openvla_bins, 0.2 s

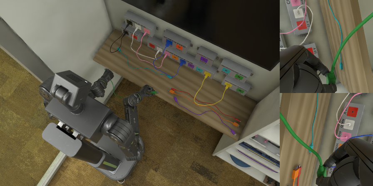R 86 -4 1627, 85 19 49, 2 -94 33, 3, tips 12 28 104, 14 50 106, 5 38 53, -8 34 48, -18 35 43. L -220 -137 1697, -32 -49 81, -89 44 -9, 3, tips 12 -28 104, 14 -50 106, 5 -37 54, -8 -34 48, -18 -34 44. Base. Camera 2504, -7 -34 -94

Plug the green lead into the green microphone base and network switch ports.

128 128 128 128 128 127 0 128 123 130 127 133 130 128 128 128 127 129 127 128 128 128 128 128 128 129 128 128 0 128 131 129 127 125 130 128 127 127 128 127 127 128 127 127 128 128 128
